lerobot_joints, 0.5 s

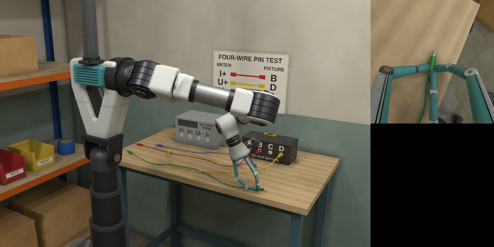R joints 56 74 -81 112 -133 87 48, 391 -468 9, 8 -47 -88, -99 3 -10, 5, tips 0 -13 198, 6 5 199, -1 5 196. Torso joints 462. Base. Camera -990 -990 716, 81 51 -28, 53 -85 0
{"j1.pos": 55.8, "j2.pos": 73.6, "j3.pos": -81.2, "j4.pos": 111.6, "j5.pos": -132.7, "j6.pos": 87.0, "j7.pos": 48.1, "grip.pos": 3, "thumb_x.pos": 0.0, "thumb_y.pos": -13.2, "thumb_z.pos": 198.2, "index_x.pos": 6.3, "index_y.pos": 4.7, "index_z.pos": 198.7, "middle_x.pos": -1.5, "middle_y.pos": 4.7, "middle_z.pos": 196.1, "t1.pos": 462.2, "forward.pos": 0.0, "left.pos": 0.0, "turn_left.pos": 0.0}

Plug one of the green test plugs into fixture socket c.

{"j1.pos": 58.5, "j2.pos": 75.7, "j3.pos": -79.8, "j4.pos": 114.9, "j5.pos": -131.8, "j6.pos": 87.7, "j7.pos": 39.8, "grip.pos": 15, "thumb_x.pos": 0.0, "thumb_y.pos": 8.9, "thumb_z.pos": 191.2, "index_x.pos": -17.7, "index_y.pos": -12.3, "index_z.pos": 185.7, "middle_x.pos": 16.5, "middle_y.pos": -12.1, "middle_z.pos": 186.2, "t1.pos": 462.2, "forward.pos": 0.1, "left.pos": 0.0, "turn_left.pos": 0.0}
